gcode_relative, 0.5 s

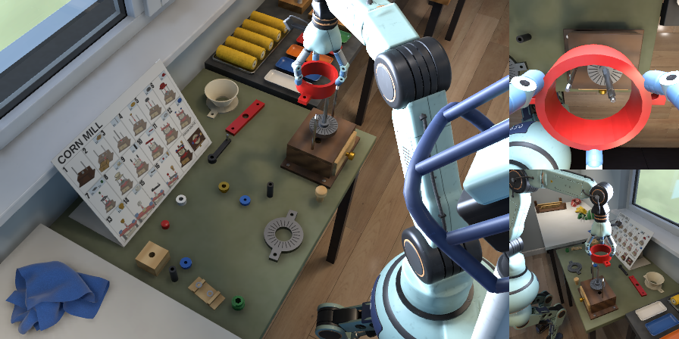R 230 -450 317, 1 0 -100, -80 -60 -1, 96, tips 0 -56 147, 47 28 147, -49 28 147. Base. Camera 277 570 1190, 7 -62 -78, -99 -11 0

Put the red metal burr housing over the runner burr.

G91 G1 X-30.8 Y-8.2 Z-41.1 A0.0 B0.0 C0.0 S80.9
